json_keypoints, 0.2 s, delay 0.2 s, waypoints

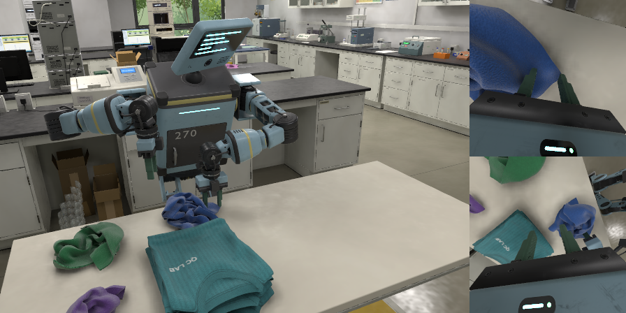R 467 -257 1036, 1 1 -100, -94 35 -1, 46. L 385 -36 824, -1 -1 -100, 1 100 -1, 43. Base. Camera 1574 -406 1516, -86 34 -37, 38 93 -3
{"right": {"points": [465.9, -258.2, 1156.0, 498.3, -268.6, 1036.2, 436.0, -245.6, 1035.8]}, "left": {"points": [386.2, -35.0, 943.9, 385.5, -4.9, 823.5, 385.0, -67.9, 824.3]}, "base": [0.0, 0.0, 0.000]}

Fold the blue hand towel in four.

{"right": {"points": [466.1, -259.1, 1155.1, 498.8, -269.5, 1035.4, 436.5, -246.4, 1034.8]}, "left": {"points": [386.4, -35.1, 931.3, 385.4, -3.9, 811.2, 385.0, -67.1, 811.4]}, "base": [-0.3, 0.5, 0.000]}
